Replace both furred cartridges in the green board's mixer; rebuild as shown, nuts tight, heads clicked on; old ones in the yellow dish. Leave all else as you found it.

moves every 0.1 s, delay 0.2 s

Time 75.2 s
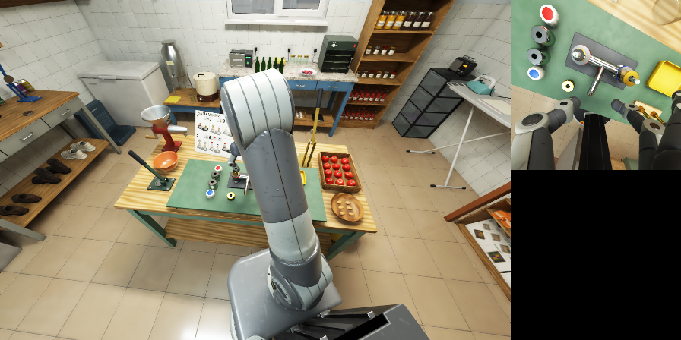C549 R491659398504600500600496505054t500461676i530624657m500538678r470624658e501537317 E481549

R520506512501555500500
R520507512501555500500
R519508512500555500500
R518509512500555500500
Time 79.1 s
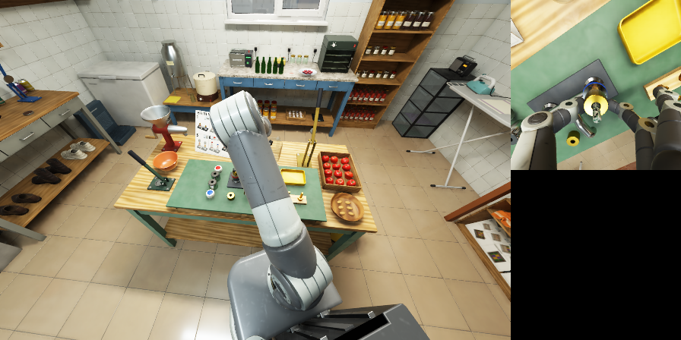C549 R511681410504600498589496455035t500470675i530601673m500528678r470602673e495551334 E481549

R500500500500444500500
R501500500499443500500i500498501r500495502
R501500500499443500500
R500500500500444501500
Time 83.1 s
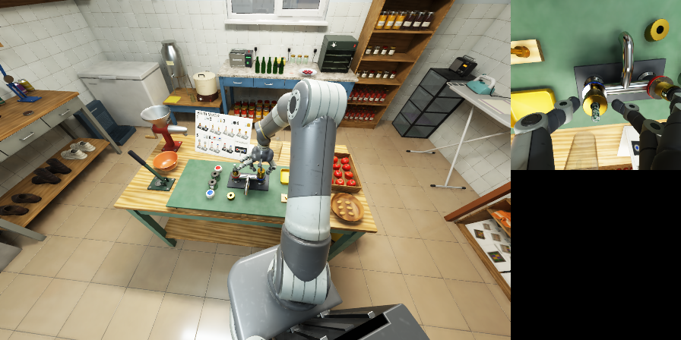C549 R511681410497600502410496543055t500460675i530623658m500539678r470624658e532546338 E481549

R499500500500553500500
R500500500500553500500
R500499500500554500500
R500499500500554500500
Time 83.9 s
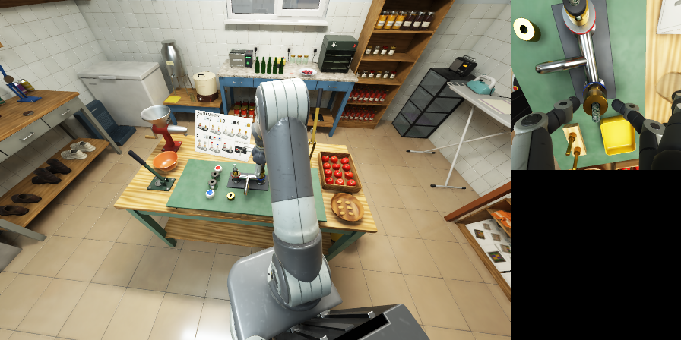C549 R511681410502600503551497586055t500460675i530624657m500539678r470624657e513545335 E481549

R500500500500556500500
R500500500500556500500
R500501500500556499500
R500500500500556499500
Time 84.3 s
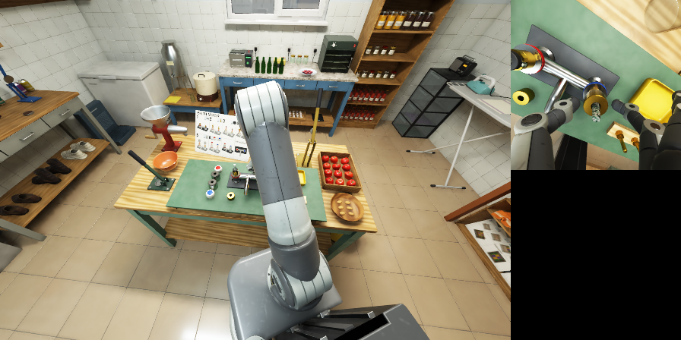C549 R511681410503600501599496516055t500460675i530624657m500539678r470624657e503548334 E481549

R500500500500556500500
R500500500500556500500
R500500500500556500500
R500500500500556500500
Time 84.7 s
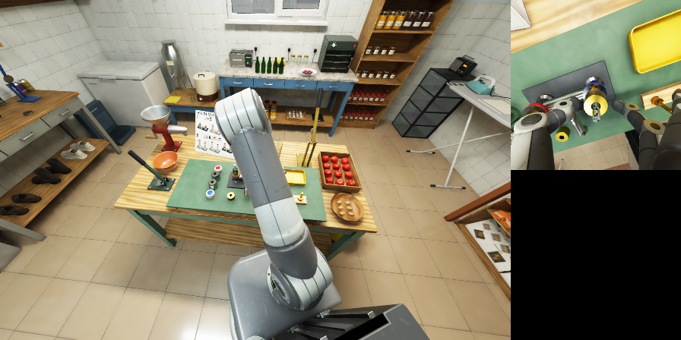C549 R511681410503600497575496434055t500460675i530624657m500539678r470624657e493552334 E481549

R500501500500556500500e482512501
R500500500500556500500
R501500500500556500500
R500500500500549500500
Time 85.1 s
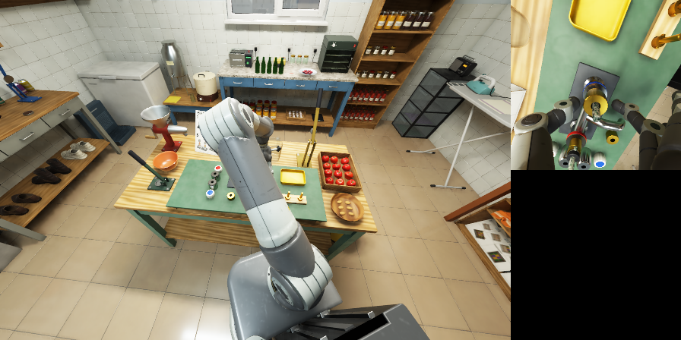C549 R511681410500600496498496400055t500460675i530624657m500539678r470624657e484558334 E481549

R500500500500527500500
hold
hold
hold
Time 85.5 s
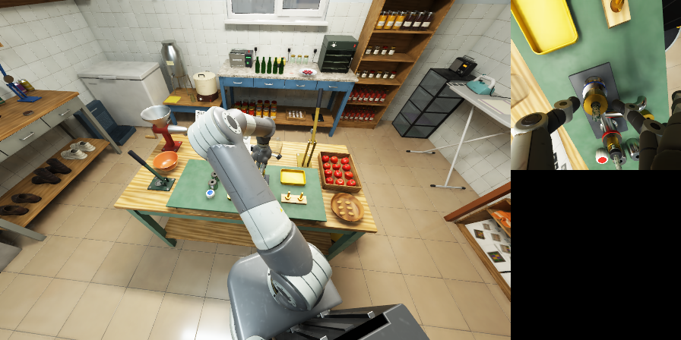C549 R511681410498600497453496412055t500460675i530624657m500539678r470624657e479561334 E481549

Rt500504500m500495500
hold
Rm500495500
Rt500504500m500495500
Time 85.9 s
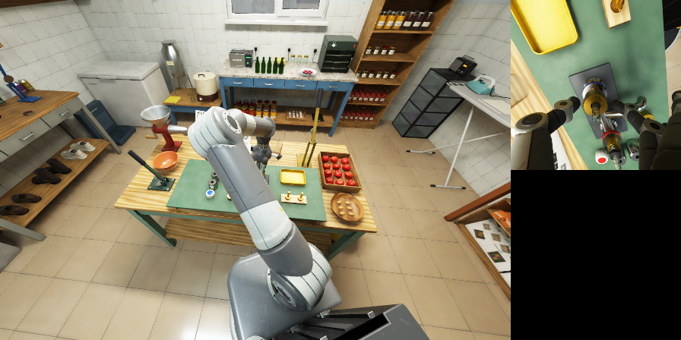C549 R511681410498600497454496411050t500462675i530624657m500536678r470624657e479561334 E481549

Rt500504500m500495500
Rt500504500m500495500
Rt500504500m500495500
Rt500504500m500499500
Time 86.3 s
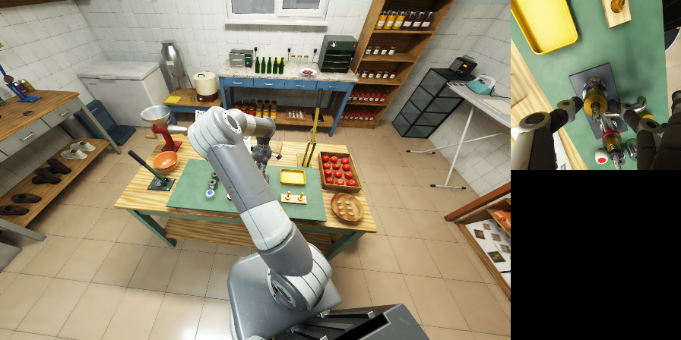C549 R511681410498600497454496411040t500466675i530624657m500530678r470624657e479561334 E481549

Ri500499501m500493498r500499500
Rt500510497i500495504m500482494r500495504
Rt500517495i500493506m500472490r500493506
Rt500518494i500492506m500471489r500492506
R501500500500493500500t500519494i500492506m500471489r500492506
R501500500500471500500i500492506r500492506
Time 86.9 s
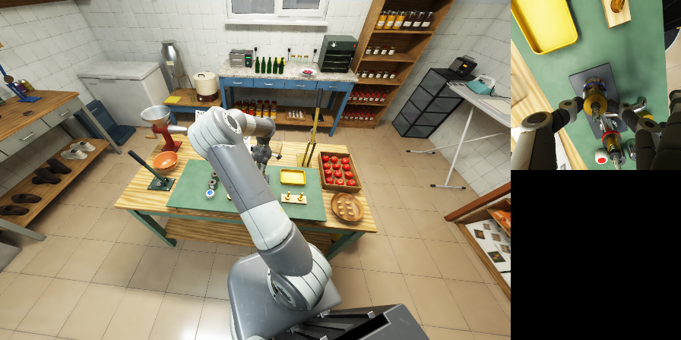C549 R511681410498600497454496411036t500468675i530619661m500528678r470619661e479561334 E481549

R501500500500452499500i500492505r500492505
R501499500500444500500i500492505r500492505
R501499501500443500500i500492505r500492505
R500500501500443500500i500492505r500492505
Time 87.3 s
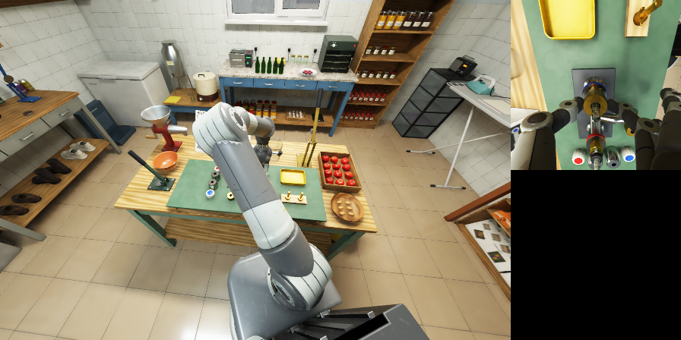C549 R511681410500600496504496400035t500468675i530610668m500527677r470609668e486557334 E481549

R500500500500443500500i500492504r500492505
R500500500500443500500i500491504r500492504
R500500500500444500500
R500500500500444500500
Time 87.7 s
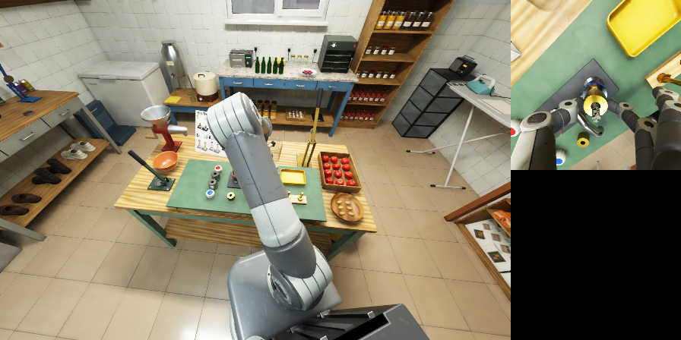C549 R511681410503600498580496440035t500469675i530600673m500528677r470600674e495551334 E481549

R500500500500443500500i500498502r500498501
R500500500500443500500
R500500500499444500500
R500500500499444500500
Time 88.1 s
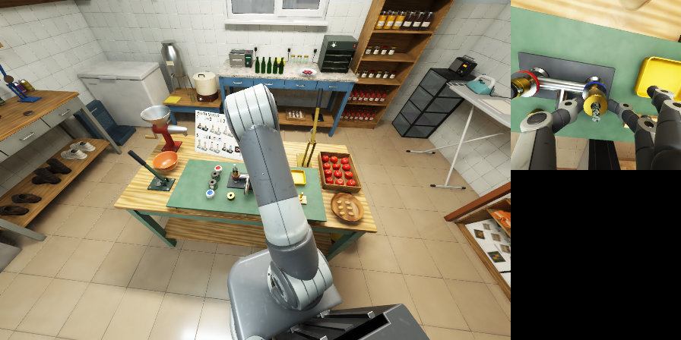C549 R511681410504600501597496523035t500469675i530596676m500527677r470596676e504547334 E481549

R500500500500444501500
R500500500500445501500
R500500500500445500500
R500500500500446500500
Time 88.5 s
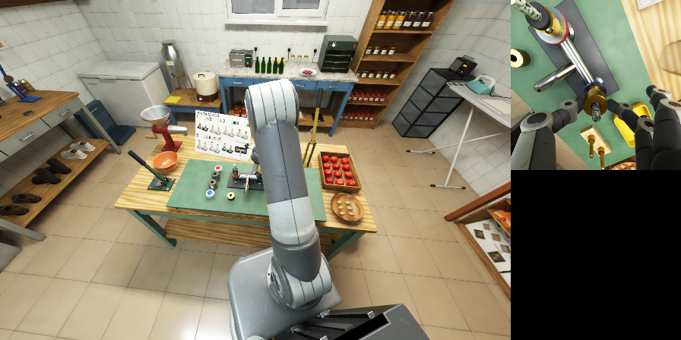C549 R511681410502600504545496589035t500469675i530595677m500528677r470595676e514545335 E481549

R500500500500446500500
R500500500500446500500
R500500500499446500500
R500500500499446500500e526504505
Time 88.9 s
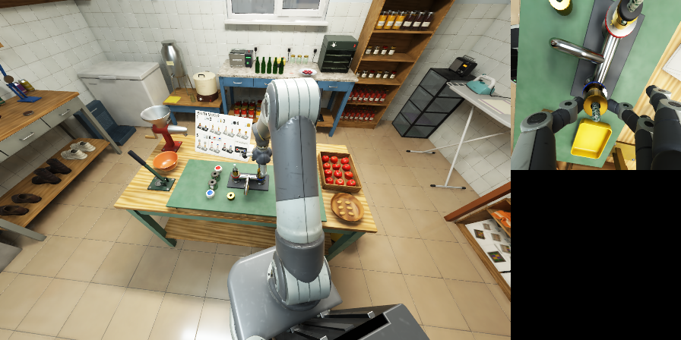C549 R511681410499600504463496593035t500469675i530595677m500528677r470595676e524544336 E481549

R501500500500446500500
R501500500500447501500
R500500500500447500500
R500500500500446500500
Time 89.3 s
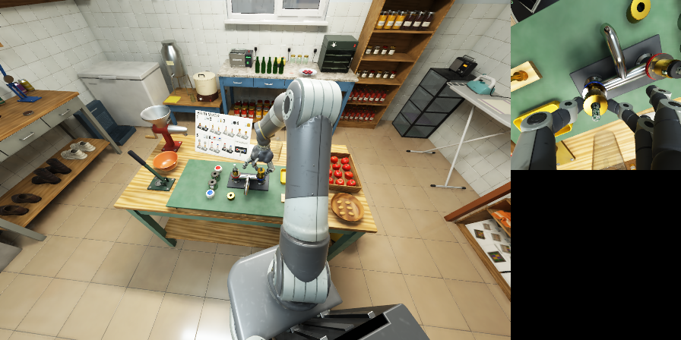C549 R511681410496600502406496535035t500469675i530595677m500528677r470595676e535546338 E481549

R500500500499445500500
R501500500499446500500
R501500500500446500500
R500500500500446500500
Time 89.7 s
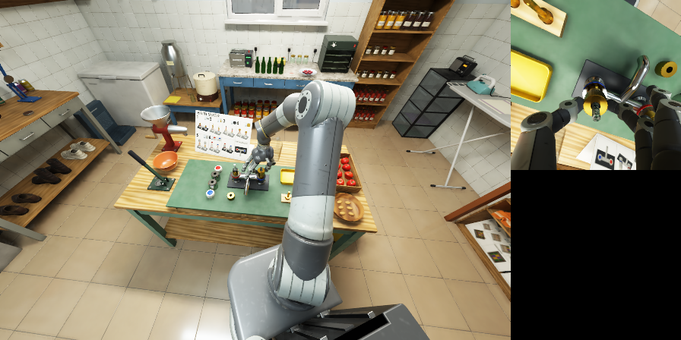C549 R511680410497600498411496454035t500469675i530595677m500528677r470595676e542550340 E481549

R500500500500446500500
R501500500500457500500
R501500500500479500500
R501500500500495500500
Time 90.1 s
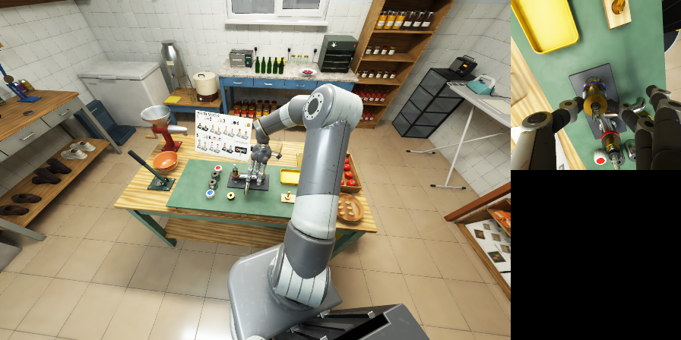C549 R511680410499600496473496404035t500469675i530595677m500528677r470595676e547552342 E481549

hold
hold
R501500500500502500500t500510497m500484495
Rt500501500m500498500
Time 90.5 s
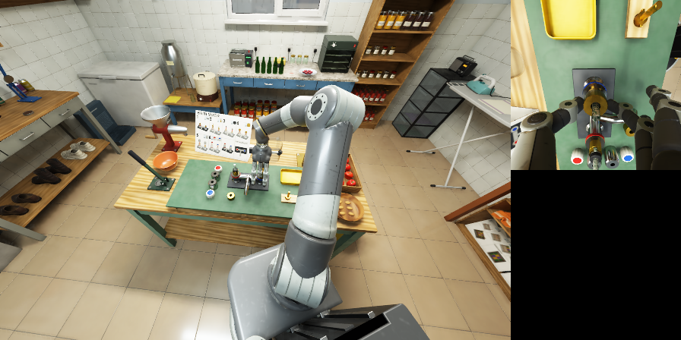C549 R511680410500600496484496401035t500469675i530595677m500528677r470595676e548553342 E481549

R501500500500503500500t500499500m500501500
R501500500500507500500t500497500m500502500
R500501500500525500500t500496500m500503500
R500500500500544500500t500492500i500507497m500508500r500507497
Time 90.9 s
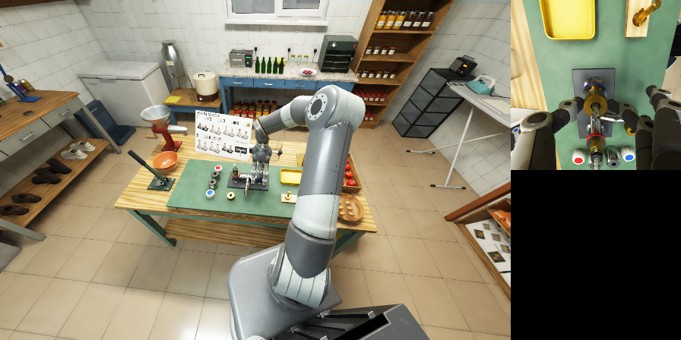C549 R511680410499600496480496402039t500467675i530595677m500530678r470595676e547552342 E481549

R499499500500552500500t500494500i500517491m500508500r500517491
R500499500500554500500i500521487r500517490
R500500500500554500500i500518487r500515490
R500500500500554500500i500514489r500512491
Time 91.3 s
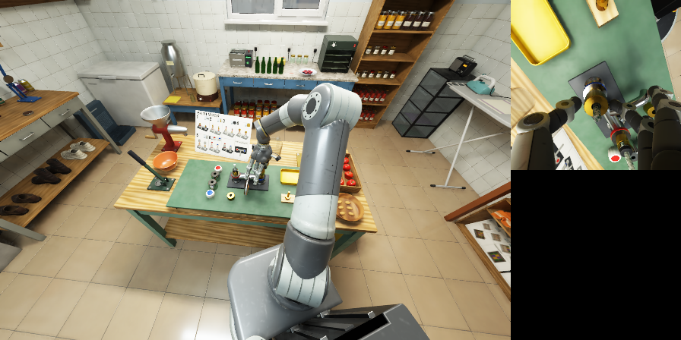C549 R511680410497600497424496435052t500461675i530606671m500537678r470606671e542550340 E481549

R500500499500554500500i500509492r500512491
R500499499500554500500i500506495
R500500499500553499500r500505495
R500500500500553499500
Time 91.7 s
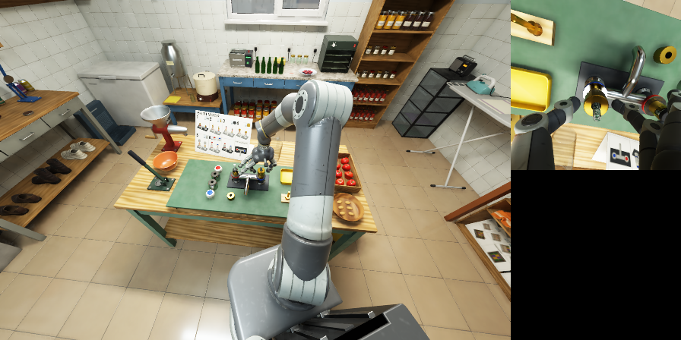C549 R511680410496600500401496513055t500460675i530622659m500539678r470621660e535546338 E481549

R499500500500554500500
R500500500501554500500
R500500500501553500500
R499499500500553500500
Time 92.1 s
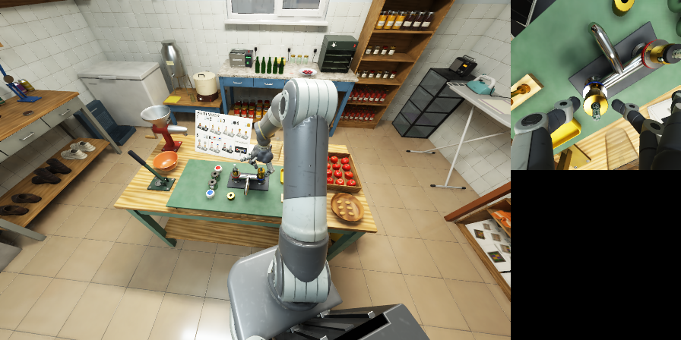C549 R511681410498600503443496582055t500460675i530624657m500539678r470624657e526545336 E481549

R499499500500554500500
R500500500500554500500
R500500499500553500500
R500500500500555499500
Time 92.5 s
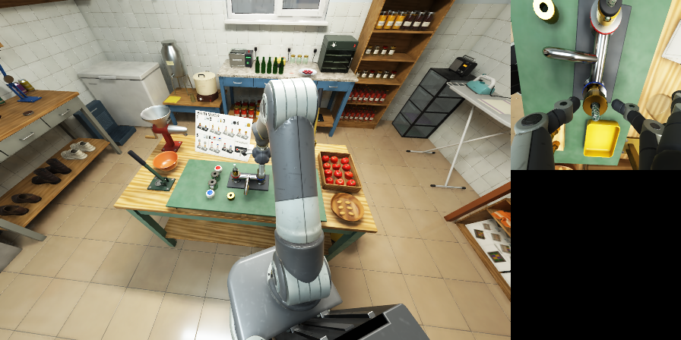C549 R511680410501600504523496597055t500460675i530624657m500539678r470624657e516545335 E481549

R500500500500556499500
R499500500500556500500
R500500500500556500500
R500500500500556500500
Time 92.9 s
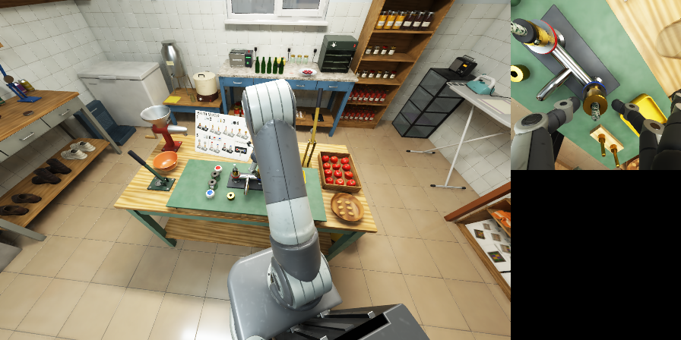C549 R511680410504600502589496546055t500460675i530624657m500539678r470624657e506547334 E481549

R500501500500556500500
R500500501500556499500
R500500500500556499500
R500500500500556500500e482510500
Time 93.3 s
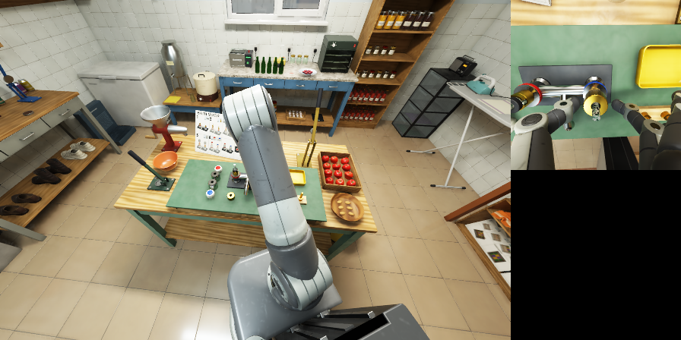C549 R511680410503600498592496462055t500460675i530624657m500539678r470624657e496551334 E481549

R500500500500556500500
R501501500500556500500
R500501500500556500500
R500500500500556499500
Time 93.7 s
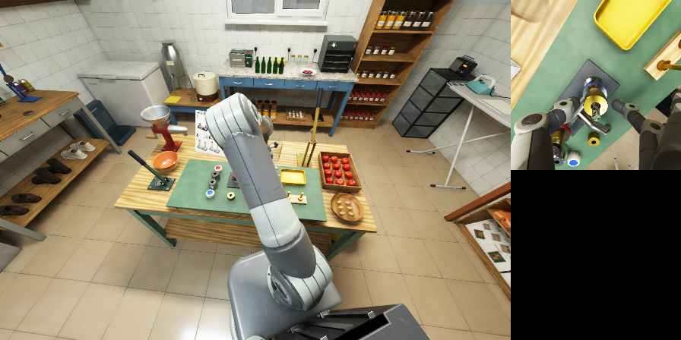C549 R511680410501600496530496405055t500460675i530624657m500539678r470624657e487556334 E481549

R501500500500548499500
R500500500500527500500
hold
hold
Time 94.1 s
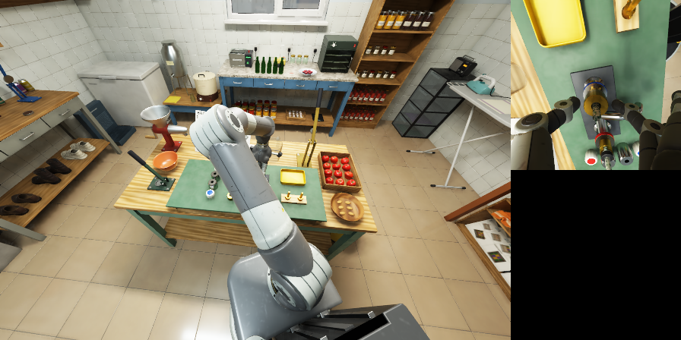C549 R511680410499600496455496411055t500460675i530624657m500539678r470624657e479561334 E481549

hold
Rt500504500m500495500
hold
Rm500495500
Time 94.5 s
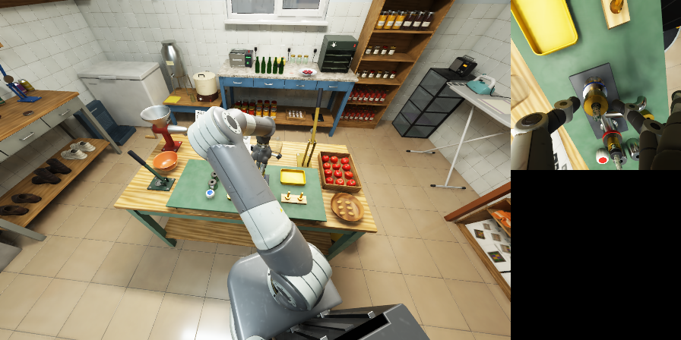C549 R511680410498600496453496412055t500460675i530624657m500539678r470624657e479561334 E481549

Rt500504500m500495500
Rt500504500m500495500
Rt500504500m500495500
Rt500504500m500495500
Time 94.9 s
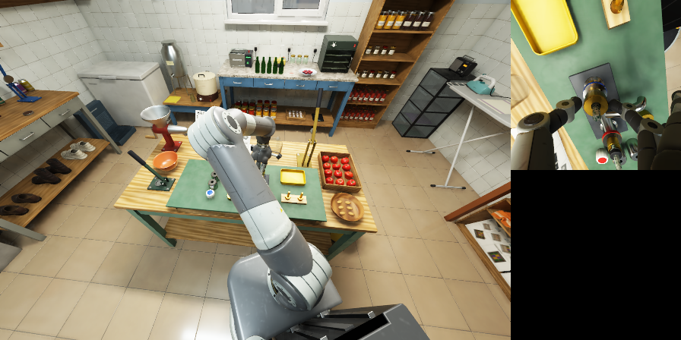C549 R511680410498600496454496411044t500464675i530624657m500532678r470624657e479561334 E481549

Rt500504501m500501500
Rt500504499i500499501m500493498r500499501
Rt500510497i500494506m500481494r500497503
Rt500517494i500493506m500471489r500494505
Rt500517494i500492506m500470489r500492506
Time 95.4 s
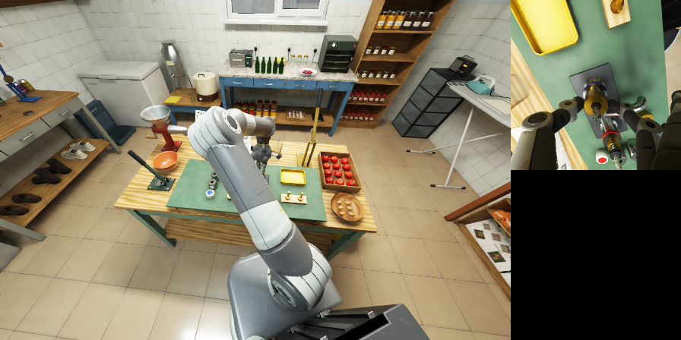C549 R511680410498600496454496411038t500468676i530623658m500530678r470624657e479561334 E481549

R501500500500493500500t500519494i500492506m500470489r500492506
R500500500500471500500t500518494i500492506r500492506e514489501
R500499500500451500500i500492505r500492505
R501499500500444500500i500492505r500492505
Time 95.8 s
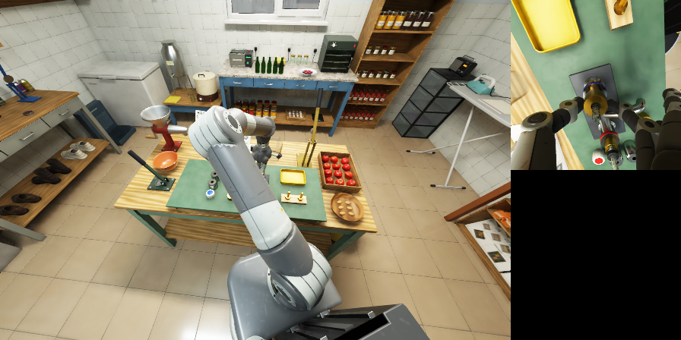C549 R511681410499600496472496404036t500469675i530613666m500528677r470615664e482559334 E481549

R500499500500443500500i500492505r500492505
R500499500500443500500i500492505r500493504
R501500500500443500500i500492505m500471489r500493504
R500500500500444500500i500494503r500494504
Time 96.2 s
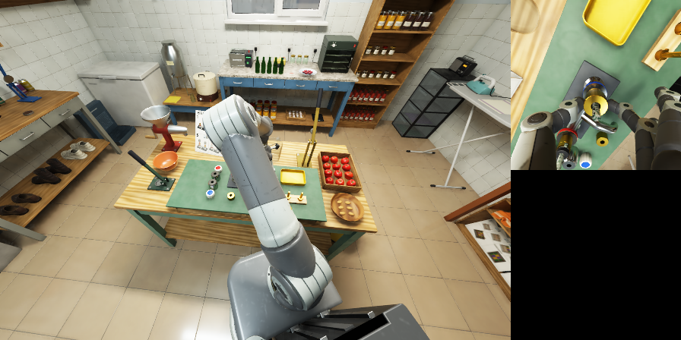C549 R511680410503600497556496417036t500469675i530604672m500528678r470605670e491553334 E481549

R500499500500444500500
R501500500499443500500r500494503
R501500500499443500500i500498501r500494503
R501500500500443501500
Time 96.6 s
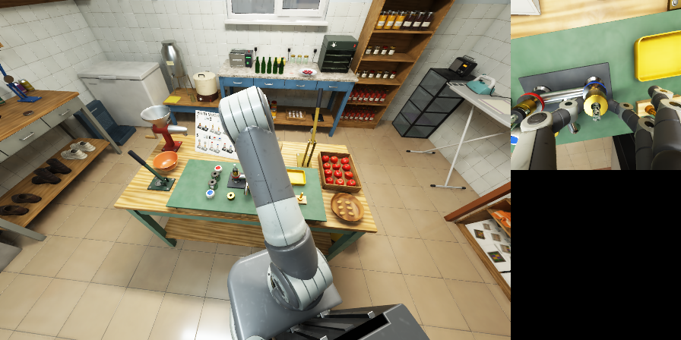C549 R511680410504600500599496490036t500469675i530598675m500528677r470599674e500549334 E481549

R500500500500444501500
R500500500500444500500
R500500500500444500500
R501500500500445500500
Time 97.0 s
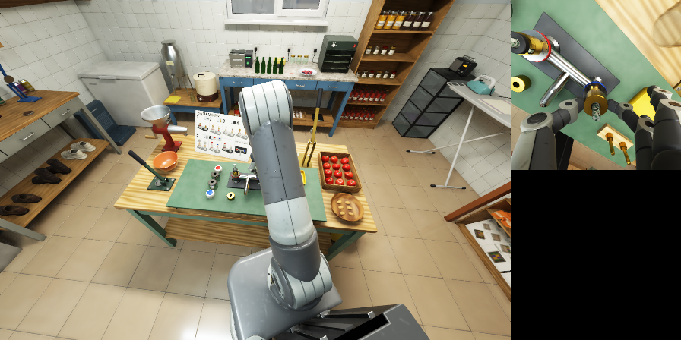C549 R511680410503600503563496577036t500469675i530596676m500528677r470595676e510545334 E481549

R501500500500445500500
R500500500499446500500
R500500500499446500500
R500500500500446501500
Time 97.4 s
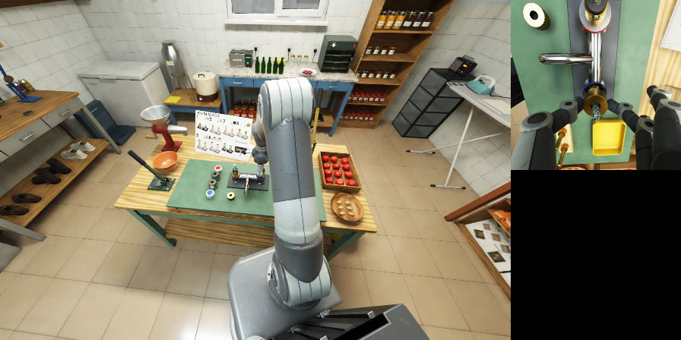C549 R511680410500600504494496600036t500469675i530596676m500528677r470595676e520544335 E481549

R501500500500446501500
R500500500500447500500
R500500500500448500500
R500500500500448500500
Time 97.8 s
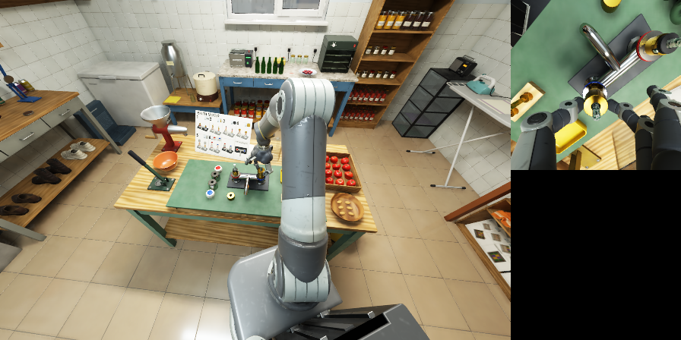C549 R511680410497600503422496563036t500469675i530596676m500528677r470595676e529545337 E481549

R500500500500447500500
R500500500500446500500
R500500500500446500500
R500500500499446500500
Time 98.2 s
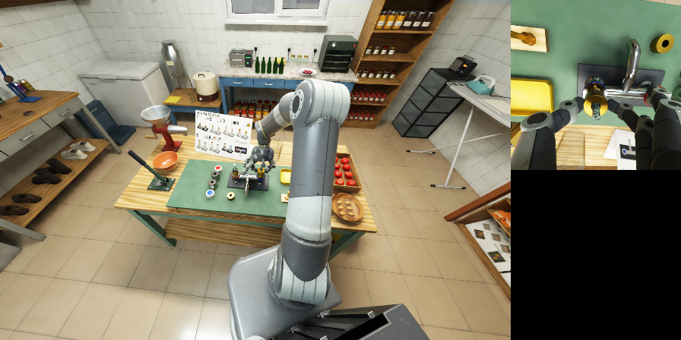C549 R511680410496600500401496486036t500469675i530596676m500528677r470595676e538547339 E481549

R500500500500446500500
R500500500500446500500
R500500500500446500500
R500499500500455500500
